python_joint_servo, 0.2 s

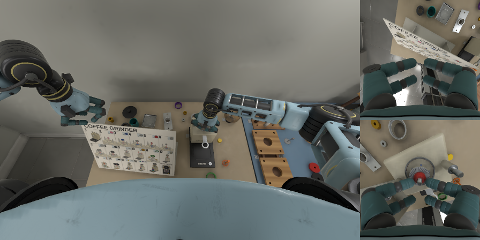R joints 58 39 -88 104 -119 78 0, 402 -120 912, -1 2 -100, -38 -93 -1, 17, tips 19 -17 109, 19 17 109, -19 16 109, -19 -16 109. L joints 120 87 -117 137 -87 91 -21, 333 299 1127, 0 0 -100, 34 -94 0, 11, tips 19 14 109, 19 -13 109, -19 -13 109, -19 13 109. Torso joints 843. Base. Head 0 62. Camera 118 1 1524, 47 0 -88, 0 -100 0
right.servo_j([1.005, 0.683, -1.538, 1.815, -2.071, 1.354, -0.007])
right.gripper.move(0.017)
right.move_thumb(0.019, -0.017, 0.109)
right.move_index(0.019, 0.017, 0.109)
right.move_middle(-0.019, 0.016, 0.109)
right.move_ring(-0.019, -0.016, 0.109)
left.servo_j([2.099, 1.524, -2.040, 2.384, -1.514, 1.595, -0.371])
left.gripper.move(0.011)
left.move_thumb(0.019, 0.014, 0.109)
left.move_index(0.019, -0.013, 0.109)
left.move_middle(-0.019, -0.013, 0.109)
left.move_ring(-0.019, 0.013, 0.109)
torso.move(0.843)
base.move(0.000, 0.000, 0.000)
head.move(-0.001, 1.080)

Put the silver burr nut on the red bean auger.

right.servo_j([1.042, 0.707, -1.511, 1.874, -2.032, 1.407, 0.007])
right.move_index(0.019, 0.016, 0.109)
right.move_middle(-0.019, 0.016, 0.108)
right.move_ring(-0.019, -0.016, 0.108)
left.move_index(0.019, -0.014, 0.109)
head.move(-0.003, 1.080)
